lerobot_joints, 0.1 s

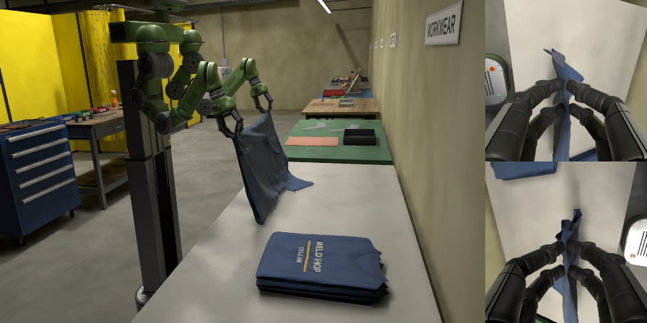R joints 19 -35 79 95 119 158 -83, 440 -285 1161, 38 1 -93, -93 -1 -38, 0, tips 18 -7 147, 18 8 148, -18 9 147, -18 -7 148. L joints 20 -38 83 91 124 152 -78, 440 297 1161, 37 1 -93, 93 1 38, 0, tips 17 6 148, 18 -10 149, -18 -7 148, -18 10 148. Torso joints 842. Base. Camera 855 -1599 1448, -27 92 -28, 96 27 -5
{"right_j1.pos": 18.9, "right_j2.pos": -35.5, "right_j3.pos": 78.7, "right_j4.pos": 94.6, "right_j5.pos": 119.5, "right_j6.pos": 158.0, "right_j7.pos": -83.3, "right_grip.pos": 0, "right_thumb_x.pos": 17.9, "right_thumb_y.pos": -7.0, "right_thumb_z.pos": 146.7, "right_index_x.pos": 18.4, "right_index_y.pos": 8.1, "right_index_z.pos": 147.7, "right_middle_x.pos": -18.4, "right_middle_y.pos": 8.8, "right_middle_z.pos": 147.3, "right_ring_x.pos": -18.4, "right_ring_y.pos": -7.3, "right_ring_z.pos": 147.6, "left_j1.pos": 20.4, "left_j2.pos": -38.4, "left_j3.pos": 83.3, "left_j4.pos": 90.8, "left_j5.pos": 124.3, "left_j6.pos": 152.0, "left_j7.pos": -78.5, "left_grip.pos": 0, "left_thumb_x.pos": 16.6, "left_thumb_y.pos": 6.3, "left_thumb_z.pos": 147.9, "left_index_x.pos": 18.4, "left_index_y.pos": -9.8, "left_index_z.pos": 148.6, "left_middle_x.pos": -18.4, "left_middle_y.pos": -6.7, "left_middle_z.pos": 147.8, "left_ring_x.pos": -18.4, "left_ring_y.pos": 9.6, "left_ring_z.pos": 148.1, "t1.pos": 841.8, "forward.pos": 0.0, "left.pos": 0.0, "turn_left.pos": 0.0}

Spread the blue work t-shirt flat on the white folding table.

{"right_j1.pos": 18.6, "right_j2.pos": -34.2, "right_j3.pos": 78.1, "right_j4.pos": 93.6, "right_j5.pos": 119.6, "right_j6.pos": 157.8, "right_j7.pos": -82.8, "right_grip.pos": 0, "right_thumb_x.pos": 18.5, "right_thumb_y.pos": 18.8, "right_thumb_z.pos": 131.8, "right_index_x.pos": 18.4, "right_index_y.pos": -30.4, "right_index_z.pos": 121.9, "right_middle_x.pos": -18.4, "right_middle_y.pos": -27.6, "right_middle_z.pos": 122.9, "right_ring_x.pos": -18.4, "right_ring_y.pos": 30.2, "right_ring_z.pos": 122.0, "left_j1.pos": 20.1, "left_j2.pos": -37.2, "left_j3.pos": 82.6, "left_j4.pos": 90.2, "left_j5.pos": 124.5, "left_j6.pos": 151.6, "left_j7.pos": -77.9, "left_grip.pos": 0, "left_thumb_x.pos": 18.5, "left_thumb_y.pos": -22.0, "left_thumb_z.pos": 130.0, "left_index_x.pos": 18.4, "left_index_y.pos": 31.3, "left_index_z.pos": 121.5, "left_middle_x.pos": -18.4, "left_middle_y.pos": 31.5, "left_middle_z.pos": 121.4, "left_ring_x.pos": -18.4, "left_ring_y.pos": -29.1, "left_ring_z.pos": 122.3, "t1.pos": 841.8, "forward.pos": -54.1, "left.pos": -9.3, "turn_left.pos": 0.0}
